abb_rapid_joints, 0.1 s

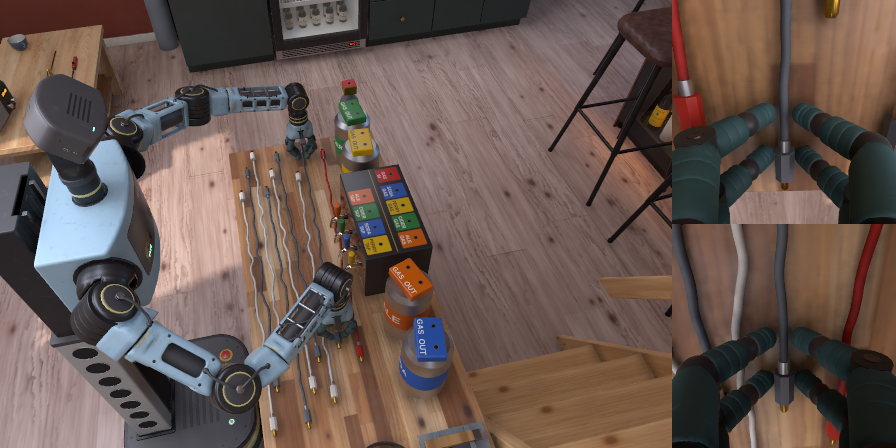R joints 47 31 -56 87 54 -94 46, 500 -164 15, 0 1 -100, 100 -5 0, 9, tips 19 -13 131, 19 13 131, -19 15 131, -19 -16 131. L joints 59 54 -65 51 77 -79 -8, 526 497 15, 0 -1 -100, -100 4 0, 10, tips 19 13 131, 19 -13 131, -19 -15 131, -19 16 132. Torso joints 696. Base. Camera 399 -797 1206, 11 63 -77, 98 -21 -3
T_ROB_R: MoveAbsJ [47.1,31.2,-56.4,86.9,54.0,-94.1,45.9], vmax, fine, tool0;
T_ROB_R: g_MoveTo 9.4;
T_ROB_R: Set_thumb [18.6,-12.9,131.0];
T_ROB_R: Set_index [18.6,12.7,131.2];
T_ROB_R: Set_middle [-18.6,15.4,131.1];
T_ROB_R: Set_ring [-18.6,-15.7,131.0];
T_ROB_L: MoveAbsJ [59.3,53.8,-64.6,50.9,76.8,-78.9,-8.0], vmax, fine, tool0;
T_ROB_L: g_MoveTo 10.5;
T_ROB_L: Set_thumb [18.6,13.3,131.0];
T_ROB_L: Set_index [18.6,-13.3,131.1];
T_ROB_L: Set_middle [-18.6,-15.1,131.5];
T_ROB_L: Set_ring [-18.6,16.4,131.5];
Set_torso [695.9];
Set_base [0.0,0.0,0.0];

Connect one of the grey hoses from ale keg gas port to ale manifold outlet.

T_ROB_R: MoveAbsJ [47.0,31.1,-56.4,86.4,54.0,-93.7,45.6], vmax, fine, tool0;
T_ROB_R: g_MoveTo 0.0;
T_ROB_R: Set_thumb [18.5,-0.9,125.0];
T_ROB_R: Set_index [18.6,-7.3,121.2];
T_ROB_R: Set_middle [-18.6,-5.6,122.1];
T_ROB_R: Set_ring [-18.6,5.3,122.0];
T_ROB_L: MoveAbsJ [59.3,53.4,-64.6,50.0,76.9,-78.7,-8.5], vmax, fine, tool0;
T_ROB_L: g_MoveTo 0.0;
T_ROB_L: Set_thumb [18.6,0.3,125.0];
T_ROB_L: Set_index [18.6,6.6,121.1];
T_ROB_L: Set_middle [-18.6,5.9,121.5];
T_ROB_L: Set_ring [-18.6,-5.6,121.5];
Set_base [-0.1,0.1,0.0];
